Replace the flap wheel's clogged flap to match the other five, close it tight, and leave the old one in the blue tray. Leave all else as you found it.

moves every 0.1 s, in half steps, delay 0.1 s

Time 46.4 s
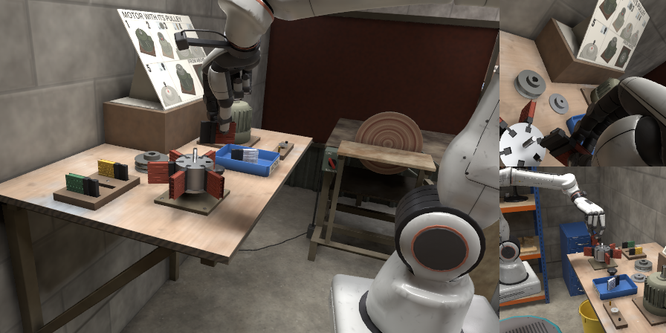C521 R489555449510598516468488594006t522554676i533581678m509581677r486561580l469560572e595483373

R512540502501514496500
hold
R500504500
R500498500
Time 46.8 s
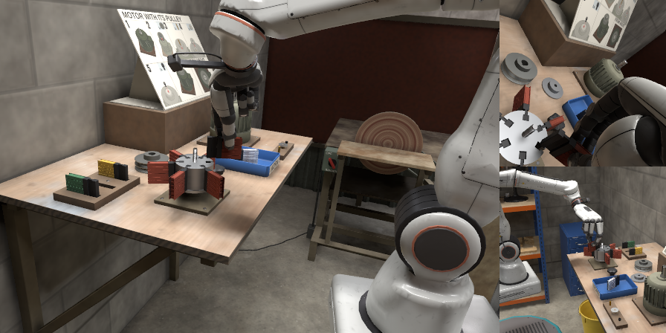C521 R492562449513598516478488597006t522554676i533581678m509581677r486561580l469560572e592483375

hold
R500502502498500498500
R498508502499500496500
R498512502499498496500
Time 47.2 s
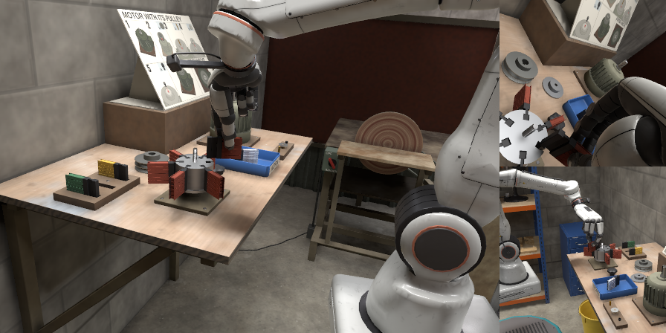C521 R492562449514598515477488597006t522554676i533581678m509581677r486561580l469560572e591482375

R500512500
R502510500
R500508500
R500508500
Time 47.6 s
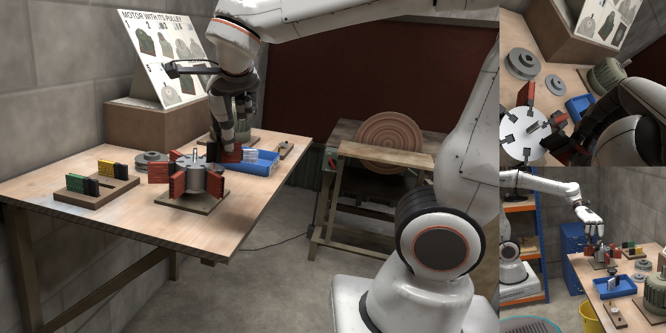C521 R491565449516598515476489597006t522554676i533581678m509581677r486561580l469560572e589482376

hold
hold
hold
R500514500
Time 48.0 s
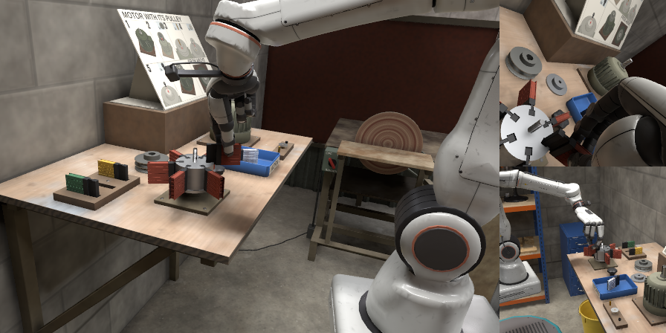C521 R491566449516598515476489597006t522554676i533581678m509581677r486561580l469560572e589482376

R500528500
R502538500
R500538500
R500536500
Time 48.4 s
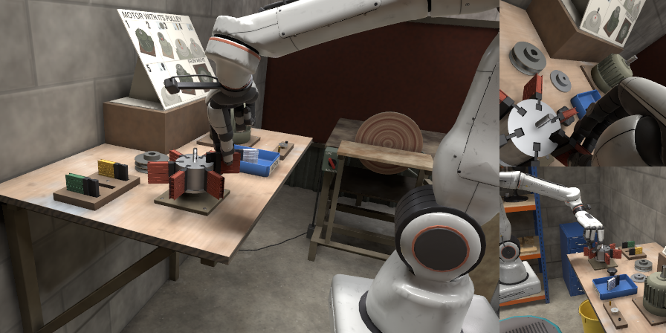C521 R491572449516598515476489597006t522554676i533581678m509581677r486561580l469560572e588482376

R500528500
R502514500
hold
hold
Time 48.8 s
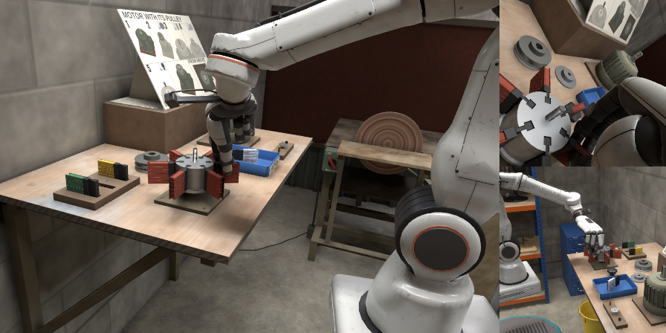C521 R491577449516598515476489597006t522554676i533581678m509581677r486561580l469560572e586482377

hold
Rt502515495i499493497m499492496
Rt500501500i500499500m500499500
Rt500499500i500501500m500501500
Rt500499500i500502500m500502500
Rt500499500i500502500m500502500
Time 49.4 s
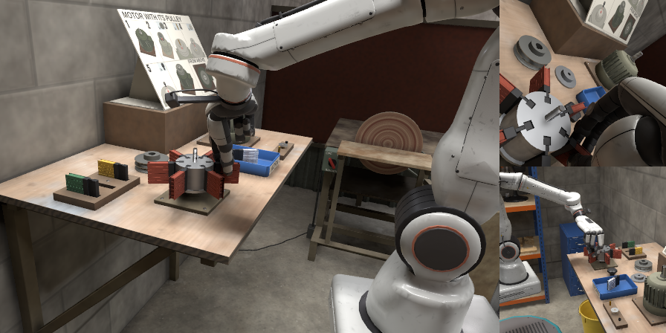C521 R491577449516598515476489597010t522551676i533582678m509582678r486561580l469560572e586482377

Rt500498500i500503500m500502500
Rt500490500i500508500m500508500r500499502l501497503
R500496500t500485500i500513500m500513500r500497509l500498504
R500482500t500483500i500516500m500516500r500499507l501497508
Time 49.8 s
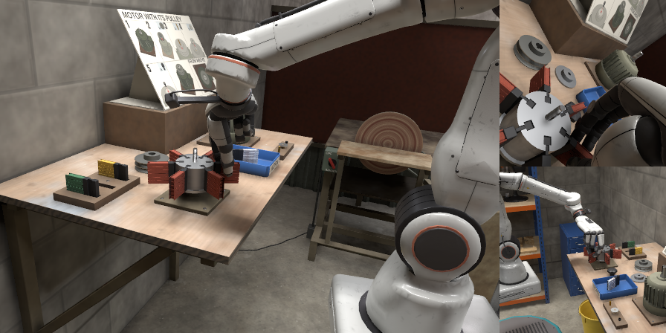C521 R491577449516598515476489597022t521545676i533588678m509588678r486560581l469558574e586482377

R500462500r500499504l501499505
R500438502r500500503
R496426509498500502500l500500502
R482432539495494503500i501500500r500500503l500500502
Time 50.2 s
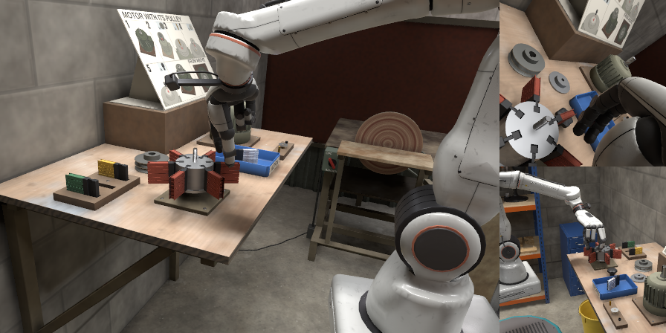C521 R491569449516598515476489596048t521532676i533602678m509601678r486558588l469556580e588482376

R468448573495488505500r500500503l500500502
R458470592493486507500r500500503l501500502
R453486597493486507500l501500502
R453502601494484509500r500499502
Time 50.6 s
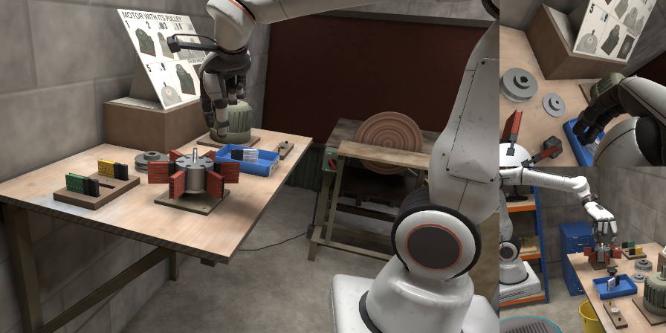C521 R483558465511599510469494595049t521531676i534602678m509602678r486558592l469556583e582482377

R452514603494484509500l500499501
R455526599494484509500l500499501
R458536594496486509500
R461550588496486509500
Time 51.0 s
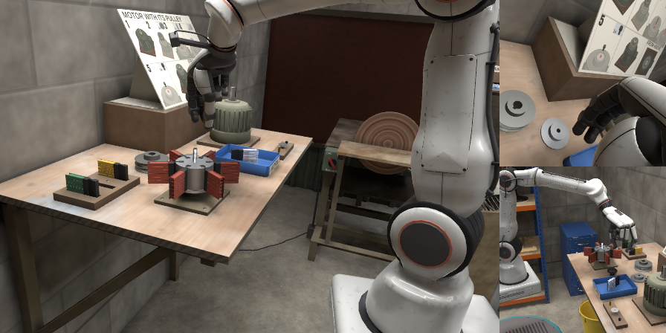C521 R472562486506600504457499590049t521531676i534602678m509602678r486557594l469555584e567482388

R463562579496488509500
R472572562497490507500
R480574541499494506500
R490566522501498504500
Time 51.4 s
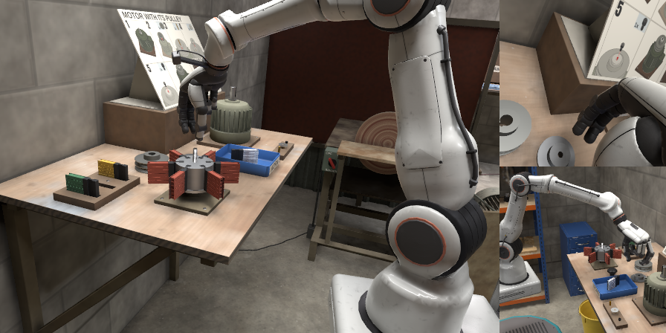C521 R465576502502600499449502586049t521531676i534602678m509602678r486557594l469555584e556487402

R496552509
R500526500502500502500
hold
R502498498
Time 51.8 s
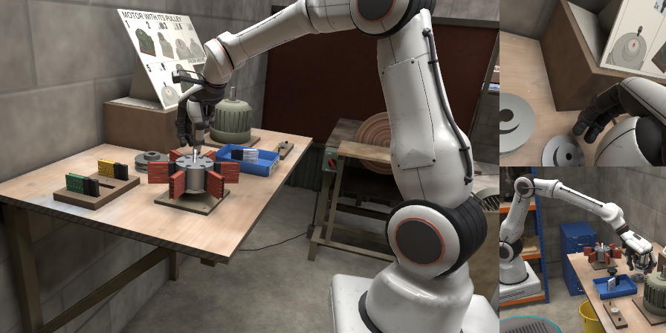C521 R463585504501600499449501586049t521531676i534602678m509602678r486557594l469555584e552489406

hold
R500500498
R501506496
R501514496
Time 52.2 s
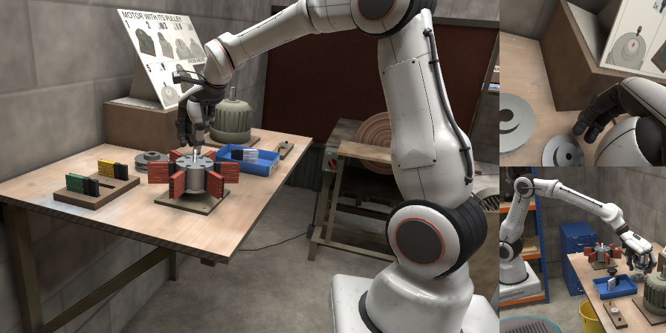C521 R463585504500600500449501586049t521531676i534602678m509602678r486557594l469555584e552489406

R502520498
R502522500
R502524498
R500522498
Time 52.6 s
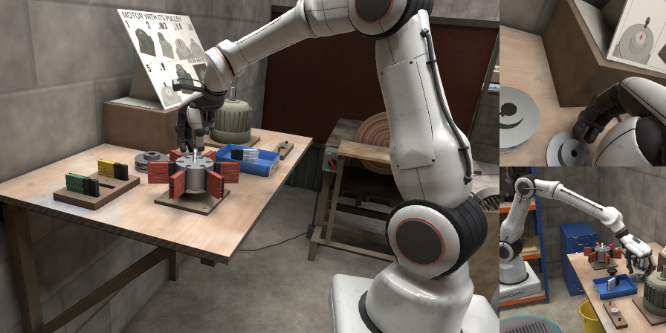C521 R464589504500600499449501586049t521531676i534602678m509602678r486557594l469555584e552490407

R500514498
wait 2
Rt500502500i500498500m500498500
Rt500504500i500496500m500495500
hold
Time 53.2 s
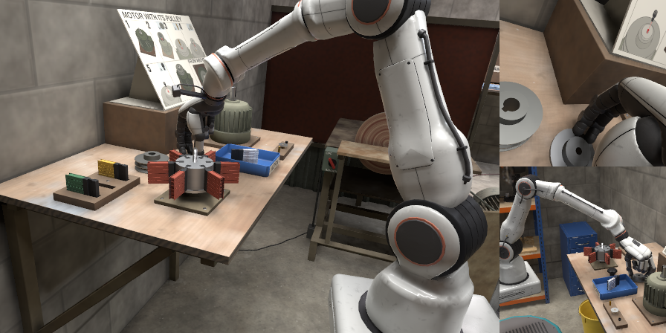C521 R463592503500600500449501586049t521531676i534601678m509601678r486557594l469555584e551490408

Rt500504500i500496500m500495500
Rt500503500i500496500m500501500
Rt500503500i500496500
Rt500503500i500499500
Rt500504500i499501500
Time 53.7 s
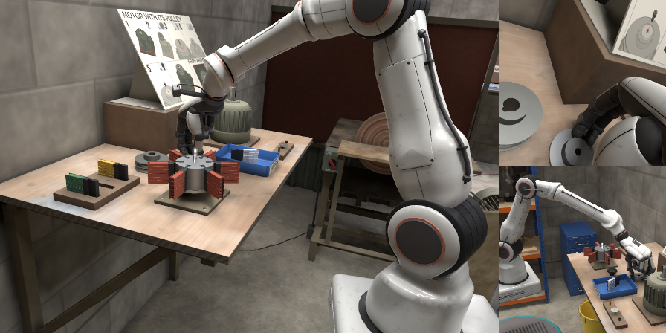C521 R463592503500600499449501586039t522536676i534596678m509598678r486557594l469555584e551490408

Rt500502500i499498500m500499500
Rt500507498i499495499m499496499r500500497l501501498
Rt501511497i499491498m499493498r500500496l501501496
Rt501513497r500500496
Rt501513497i499491498m500495498r500500496l501501496
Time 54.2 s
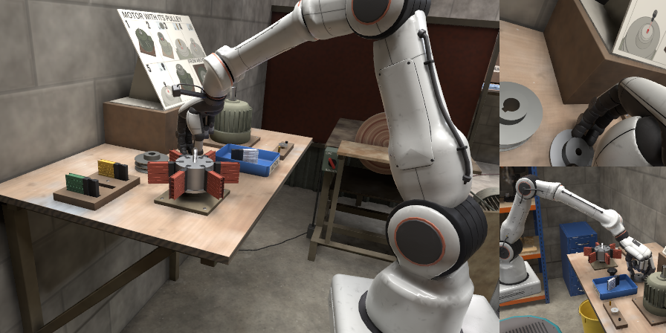C521 R463592503500600499449501586037t521538676i534596678m509597677r486557592l470556583e551490408

Rt501511498i499493499m500496499r500500496l501501497
Rt501508499i499494499m500497500r500501496l501501497
Rr500501496l500501497
Rt501509498m500497499r500501496l500500497
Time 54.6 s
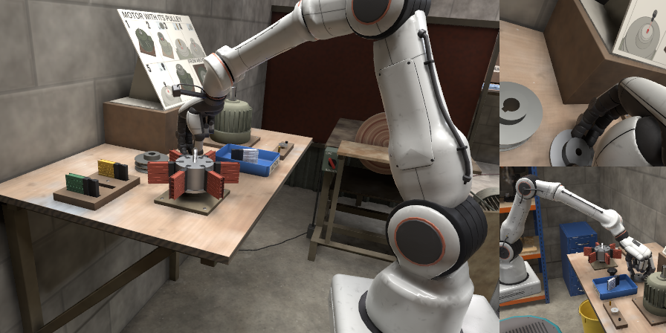C521 R463592503500600500449501586035t521539676i534595678m509596677r486557586l470557578e551490408

R502496498r499501496l500501497
R502480498
R500460498r499501497l500501498
R502436490502496500500t501510498r500502498l500501498
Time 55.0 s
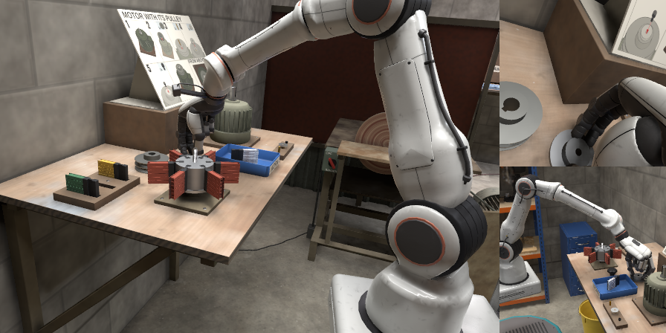C521 R464591503501600499449501586036t521538676i534595678m509596677r486558582l470559574e551490407

R506420477502494500500t501509498
R511412453500490500500t501510498r500502499
R512416433498484500500t501512497i499492498m500496499
R516426415498478500500t501513497m500495499
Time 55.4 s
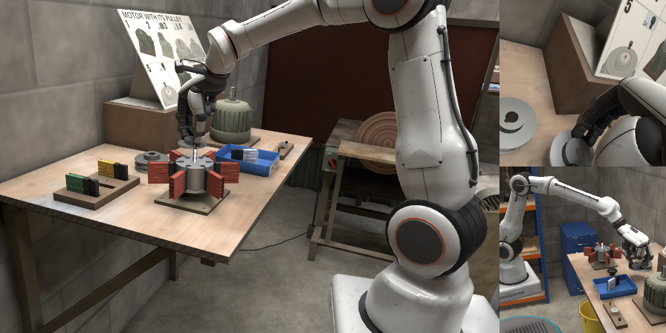C521 R465575498500600501445500584036t521538676i534595678m509596677r486560580l469560572e557486401

R518440404498474500500
R519454396498472500500t502514497i499491498m500494498
R520462392498472500500
R519474390498472500500
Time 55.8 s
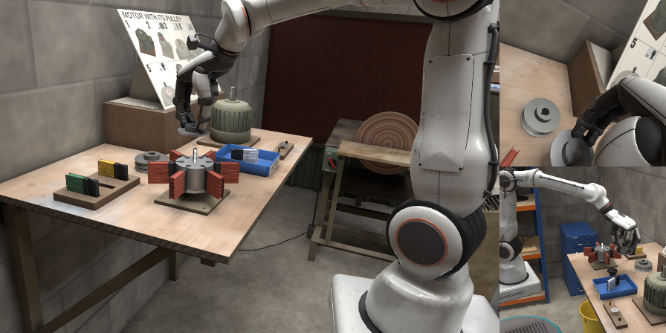C521 R468563482500600501433499574035t521539676i534595678m509596678r486561580l469560572e569482387

R521480388498472500500
R519490400496474499500
R516498412496476499500
R512508435496482497500
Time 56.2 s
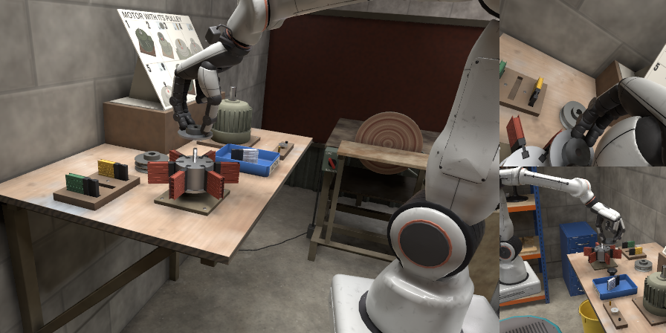C521 R472558458499600502419498559035t521539676i534594678m509595677r486561580l469560572e583482375

R508512457496488499500
R504510478
hold
hold
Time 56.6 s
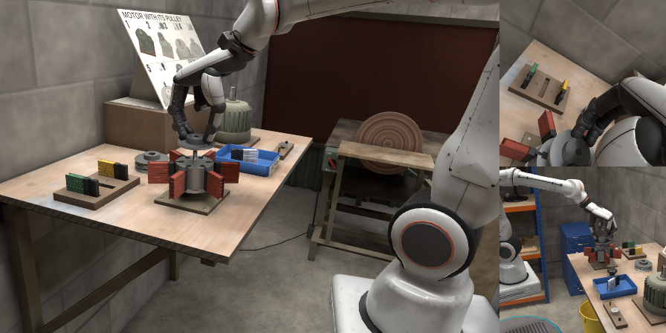C521 R475559446500600501413499549035t521539676i534594678m509595677r486561580l469560572e588482372

hold
hold
R498504500498500498500
R498508502
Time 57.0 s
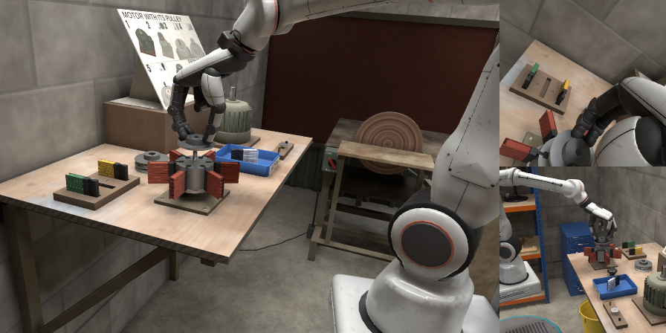C521 R475560446500600500413500549035t521539676i534594678m509595677r486561580l469560572e588482372

R498510502
R500508500
R500508500
R500508500
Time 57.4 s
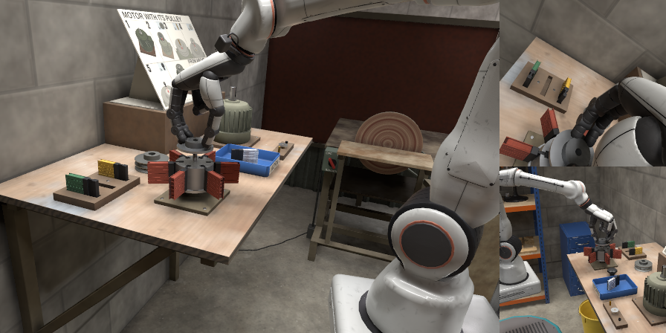C521 R474561446501600499413501549035t521539676i534594678m509595677r486561580l469560572e587482373

hold
hold
hold
R502514500
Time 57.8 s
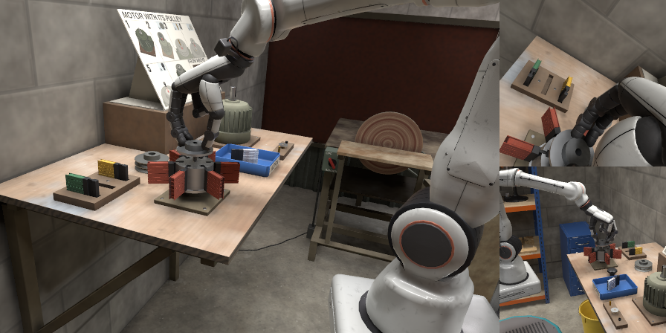C521 R474563446501600499413501549035t521539676i534594678m509595677r486561580l469560572e587482373

R502528500
R500532500
R500526498
R500516498
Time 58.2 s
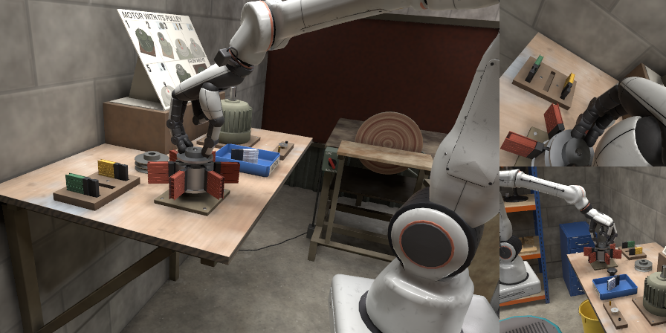C521 R474568446501600499413501549035t521539676i534594678m509595677r486561580l469560572e586482373

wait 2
Rt501507498i499495499m500497499
Rt500499500i500499500m500499500
R502502500i500501500m500501500
Rt500499500i500502500m500502500
Rt500498500i500503500m500503500
R500498500t500497500i500503500m500503500
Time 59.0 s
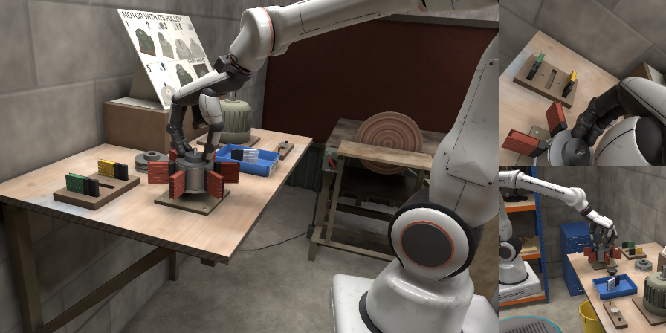C521 R474570446501600499413501549038t521537676i534595678m509597678r486561580l469560572e586482374

R500482500t500490500i500510500m500508500r500500504l501497503
R502460500t501486500i500515500m500513500r500498505l500498504
R502434502500498500500t501485500i500516500m500516500r500497510l501497508
R502424509500496500500m500510500l500499505
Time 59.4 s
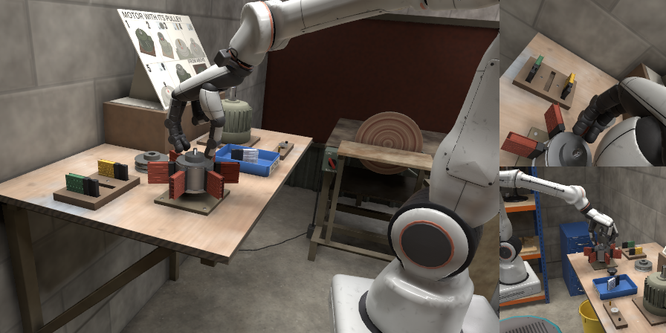C521 R474566446501600499413501549056t521528676i534606678m509605678r486560583l469557575e586482373

R509438530500486500500t500495500i500504500r500500505
R515462552500476498500r500500503l501500502
R516490566500472498500r500500503l501500502
R516508568500470500500l501500502
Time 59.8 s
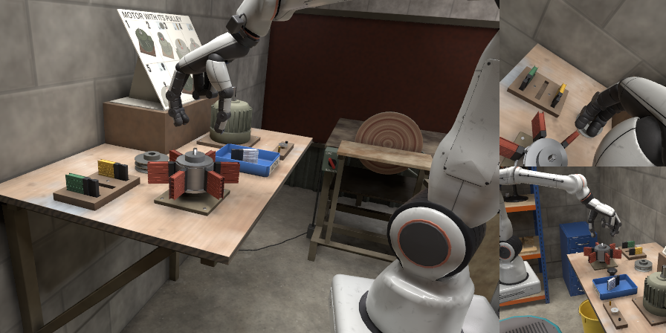C521 R476553452501600500408501540076t521518676i534615678m509615678r486558591l469556580e584482374

R519524573500468502500r500499502l500500503
R519538573500468502500
R519558571500470500500
R517574562500472500500
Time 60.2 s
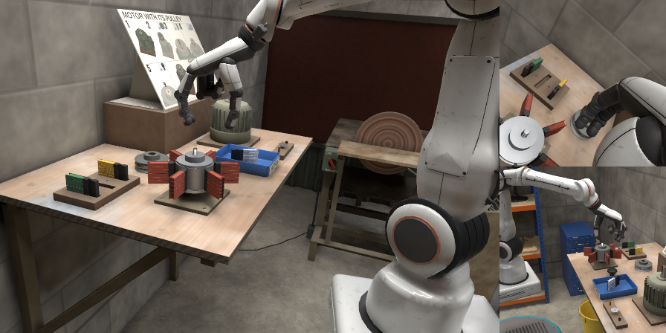C521 R479557467500600500401500517076t521518676i534615678m509615678r486557594l469556584e574482385

R514586547502478500500
R510590532502486500500
R505574515502494500500
R503552505502498500500
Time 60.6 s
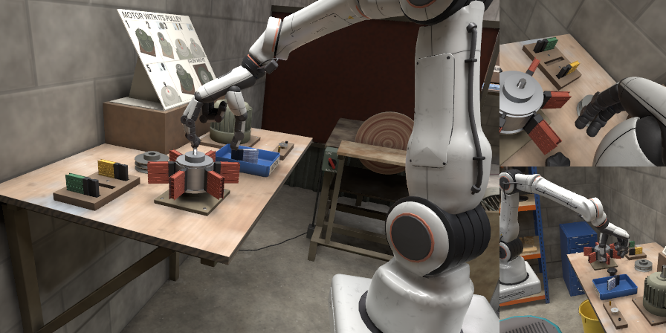C521 R482575478500600499400500500076t521518676i534615678m509615678r486557594l469556584e566484398

R502526498
hold
R500498498
hold
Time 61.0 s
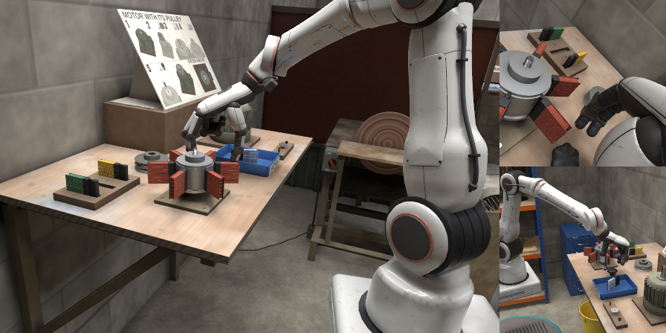C521 R482583479500600500400500499076t521518676i534615678m509615678r486557594l469556584e565485401

hold
hold
R502518498500508500500t500505500i500495500m500495500
R505536497500516500500
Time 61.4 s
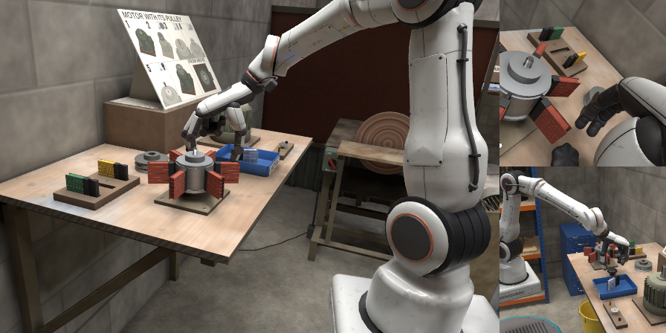C521 R482583479500600500400500499076t521518676i534615678m509615678r486557594l469556584e565485400

R505542495500518500500t500505500i500495500m500495500
R505534495500516500500t500504500i500495500m500495500
R505520495t500504500i500495500m500495500
R502506498502502500500t500504500i500494500m500495500
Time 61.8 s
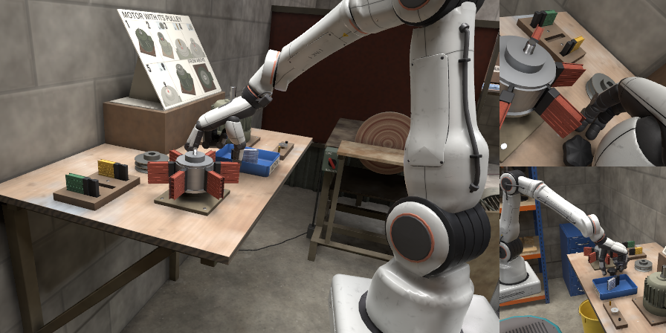C521 R483591478500600499401500511065t522523676i534609678m509609678r486557594l469556584e565484400

Rt500504500i500494500m500496500
Rt500504500i500494500m500496500
R500498498t500504500i500494500m500496500
Rt500504500i500494500m500496500
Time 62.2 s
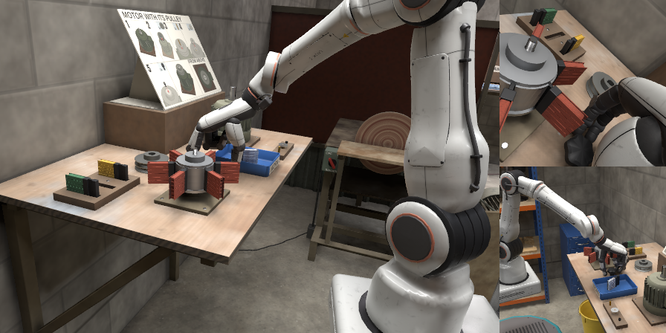C521 R483592478500600500401500512053t522528676i534601678m509603678r486557594l469556584e566484399

Rt500504500i500494500m500496500
Rt500504500i500494500m500496500
Rt500504500i500499500m500496500
Rt500499500m500496500
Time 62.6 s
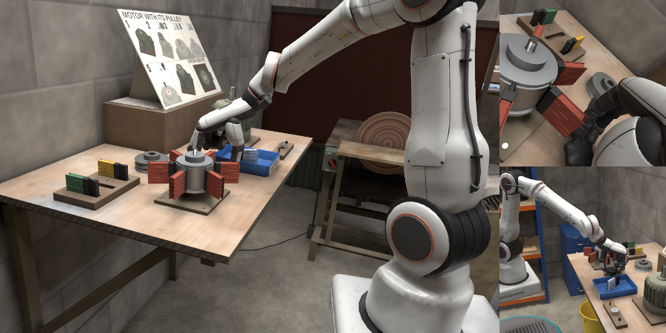C521 R483592478500600500401500512044t522532677i534595679m509598678r486557594l469556584e566484399

Rm500496500
Rt500507499i499494499m500498499
Rt501522496i498489498m500494498r500501497l501500497
Rt502533492i498484496m500489496r500500496
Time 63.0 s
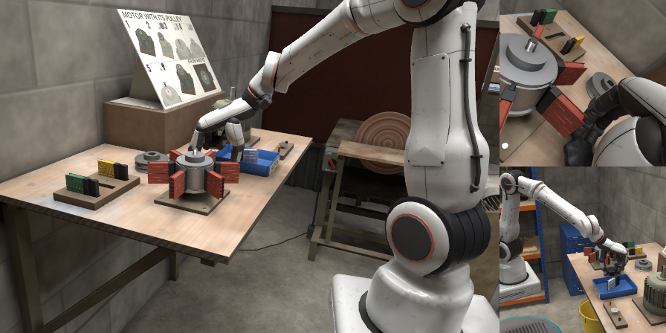C521 R483592478500600500401500512042t522531677i534594678m509595678r486557594l469556584e566484399

Rt503534490i498483495m500487495r500500496l501501496
R500496500500502500500t504534490i498481494m500485494r500500496l501501496
R500478498m499484494r500500496
R500456498r500500496l500501497
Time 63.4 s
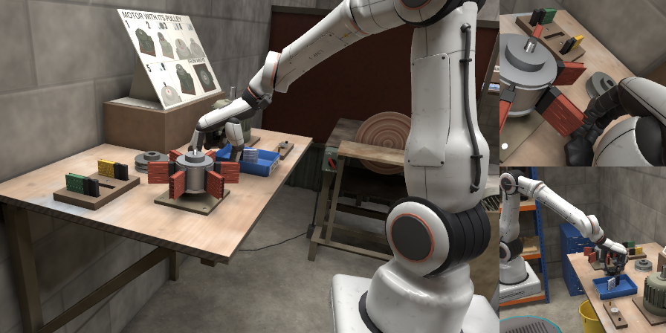C521 R483591478500600500401500512038t520535676i535593678m509595678r486557588l470557579e566484399

R500430498r500501496l500501497
R500412498
R498394491500498500500r499501496l500501497
R496388479500494500500
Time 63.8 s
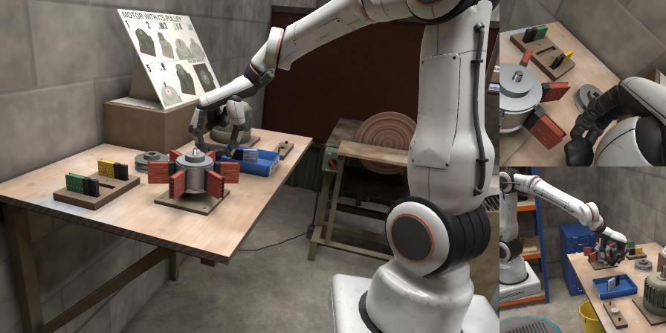C521 R483578478500600500401500513038t520535677i535593678m509595678r486558584l470558576e568483395

R488396455498490500500t505533490r499501497l500501497
R480412433498484498500
R474436412498480498500r500502498
R470462397498476500500
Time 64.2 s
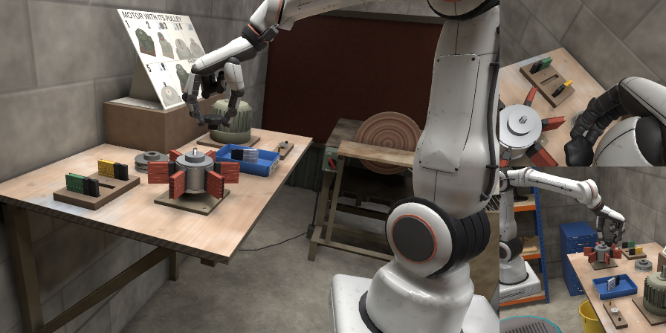C521 R480554467500600501400500503038t521535677i535593678m509595678r486558581l469559573e572482388

R474496401498476500500
R477524416498480500500r500502499
R484538446498488502500
R493540474498494502500
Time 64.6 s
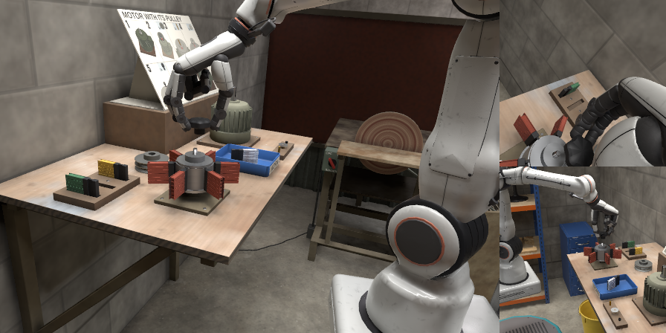C521 R475554449501600501401501489038t521535677i535593678m509595678r486560580l469559572e576481381

R498526491
hold
hold
R500504498498500500500
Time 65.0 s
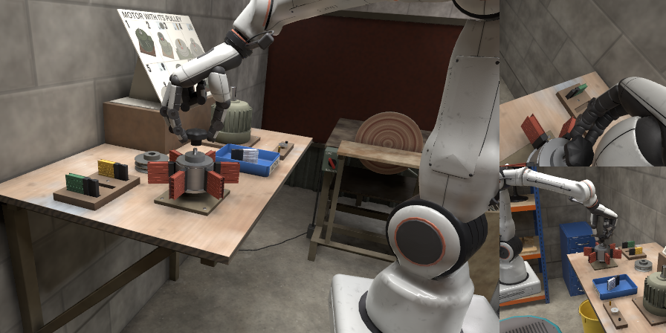C521 R474559446500600500401500486038t521535677i535593678m509595678r486561579l469559572e576481381

R498508498
R498510498
R500510498
R502510498t506533490i496481494
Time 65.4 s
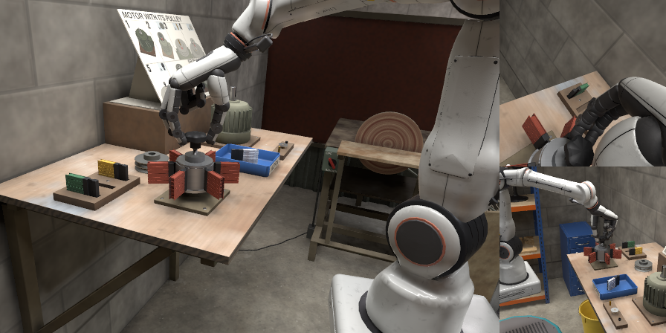C521 R474561446501600500401501486038t521535677i535593678m509595678r486561579l469559572e576481381

R502508500
hold
hold
hold
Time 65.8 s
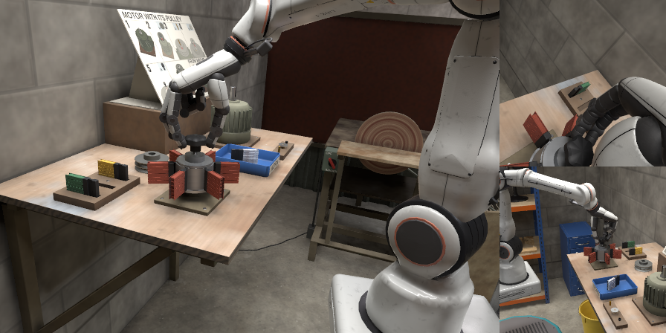C521 R474563446501600499401500486038t522534677i534593678m508594677r486561579l469559572e576481382

R500502498
R500506498
hold
hold
R502500498
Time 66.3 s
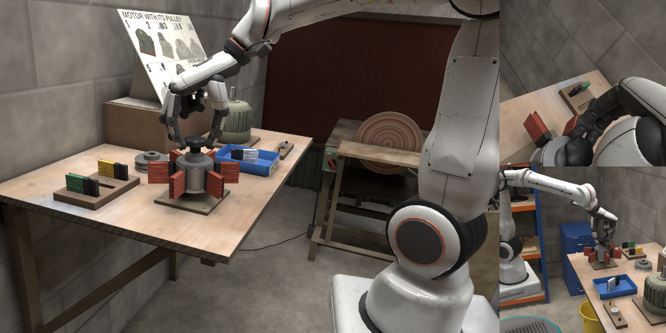C521 R474563446500600500401500486038t522534677i534593678m508594677r486561579l469559572e576481382

Rt503534490
R502500498500502500500
R502500498500520502500
R502500498500540502500
R502500498500550500500
R504500499500554498500
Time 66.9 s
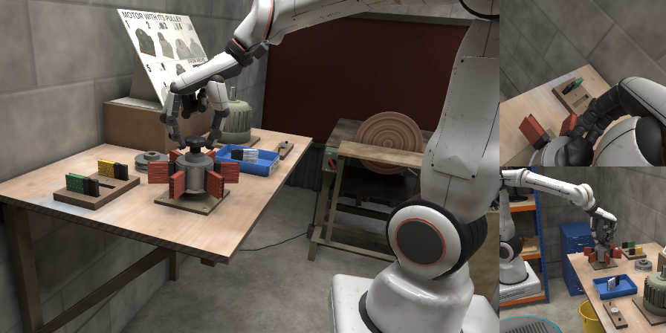C521 R474563446500600499400500497038t521535677i534593678m508595677r486561579l469559572e579481378

R504500499500550500500
R504500499502548500500
R504500499502546500500
R504500499500542498500
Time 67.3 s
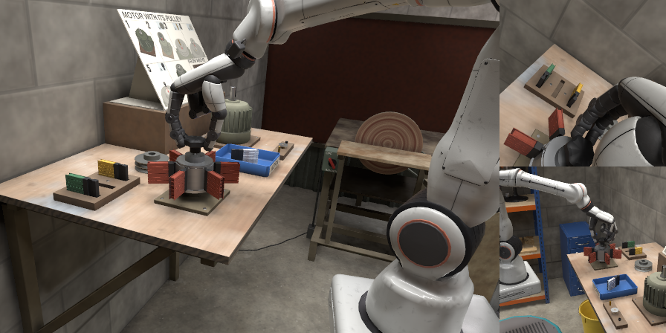C521 R474563446500600499408500538038t521535677i534594678m508595677r486561579l469559572e585482373

R504500499500542498500
R505500497500542498500
R505496497500542498500
R504490499500540498500
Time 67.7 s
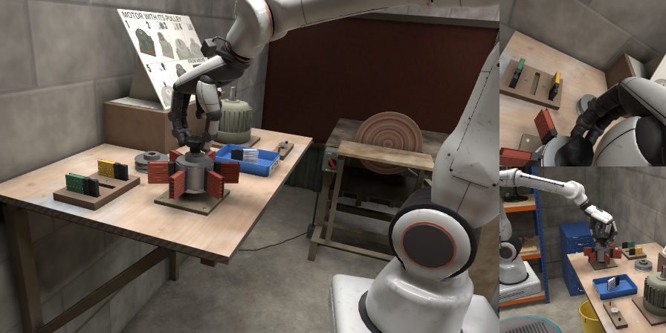C521 R474563446500600499424500565038t521535677i534594678m508595677r486561579l469559572e588482373

R504490499502526500500
hold
hold
hold
